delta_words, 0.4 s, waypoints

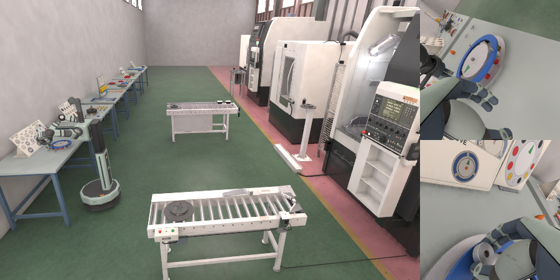R -2113 1399 2934, -1 100 0, -57 0 82, 23, tips 13 23 104, 20 59 105, 5 58 105, -9 36 47. L -1950 1336 2651, 0 100 0, 13 0 -99, 35, tips 12 -16 104, 20 -63 105, 5 -63 105, -8 -34 55. Base. Camera 2307, 1 41 91, 100 -1 0

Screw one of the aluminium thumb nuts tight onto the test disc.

R down 1 near 2 ccw 6 open 4t499498500i500501500m501502500r500500500 L down 1 near 1t500501500i500500499m500500499r500500500 B500500500
